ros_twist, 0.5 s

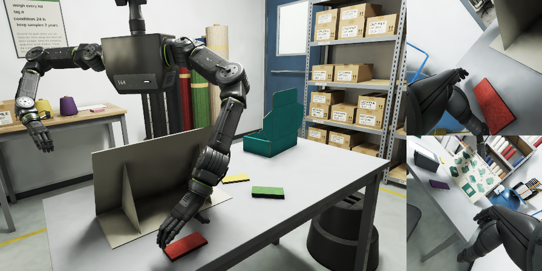R 323 -321 962, 6 12 -99, 42 90 14, 73, tips 13 -3 105, 17 82 106, 3 82 105, -10 82 102, -23 82 89. L 567 351 842, 6 7 -100, -76 64 0, 81, tips 13 31 89, 18 -110 90, 3 -111 91, -11 -111 87, -26 -106 69. Base. Camera 1096 575 1281, -92 -28 -29, -28 96 -5

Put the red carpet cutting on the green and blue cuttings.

right_twist: {linear: {x: 0.000, y: 0.000, z: 0.000}, angular: {x: 0.00, y: 0.00, z: 0.00}}
right_gripper: {position: 0.073}
right_thumb: {thumb_x: 0.000, thumb_y: 0.000, thumb_z: 0.000}
right_index: {index_x: 0.000, index_y: 0.000, index_z: 0.000}
right_middle: {middle_x: 0.000, middle_y: 0.000, middle_z: 0.000}
right_ring: {ring_x: 0.000, ring_y: 0.000, ring_z: 0.000}
right_little: {little_x: 0.000, little_y: 0.000, little_z: 0.000}
left_twist: {linear: {x: 0.001, y: 0.000, z: -0.067}, angular: {x: 0.06, y: -0.06, z: 0.00}}
left_gripper: {position: 0.081}
left_thumb: {thumb_x: 0.000, thumb_y: 0.000, thumb_z: 0.000}
left_index: {index_x: 0.000, index_y: 0.000, index_z: 0.000}
left_middle: {middle_x: 0.000, middle_y: 0.000, middle_z: 0.000}
left_ring: {ring_x: 0.000, ring_y: 0.000, ring_z: 0.000}
left_little: {little_x: 0.000, little_y: 0.000, little_z: 0.000}
cmd_vel: {linear: {x: 0.000, y: 0.000}, angular: {z: 0.000}}
